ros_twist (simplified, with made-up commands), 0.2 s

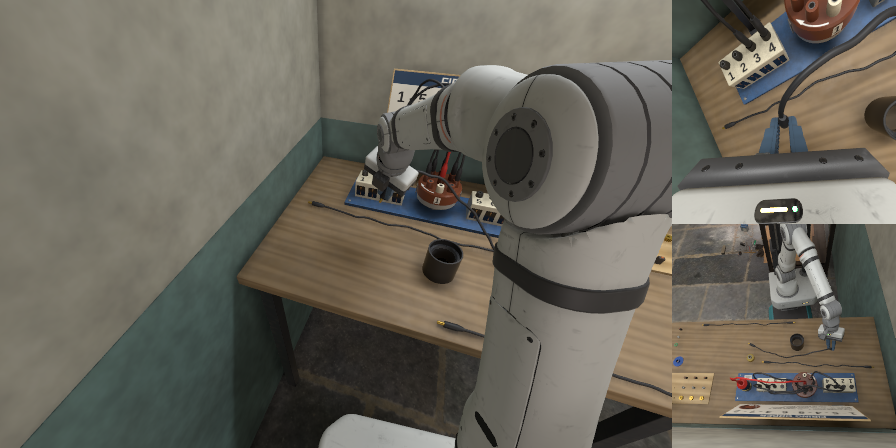R 612 170 152, 40 5 -92, -46 -85 -25, 13. Base. Camera 5 167 599, 72 15 -68, 21 -98 0

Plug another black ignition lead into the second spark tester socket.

twist: {linear: {x: 0.231, y: 0.052, z: -0.024}, angular: {x: -0.46, y: -0.34, z: 0.40}}
gripper: {position: 0.000}
cmd_vel: {linear: {x: 0.000, y: 0.000}, angular: {z: 0.00}}
